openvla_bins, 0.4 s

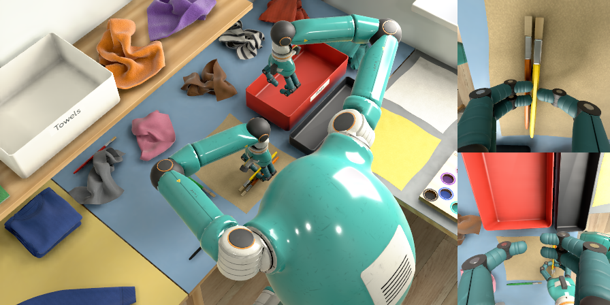R 163 -204 1878, 4 58 82, 76 52 -40, 18, tips 0 -18 129, 12 17 130, -12 17 131. L 94 66 1903, 4 56 83, -76 -52 39, 5, tips 0 13 129, 12 -9 130, -12 -9 130. Base. Camera 1614, -4 -57 -82

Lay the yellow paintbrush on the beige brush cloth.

128 128 128 128 128 128 37 128 128 128 128 128 128 128 128 128 129 129 128 128 128 128 5 128 129 128 128 127 128 128 127 128 128 128 128
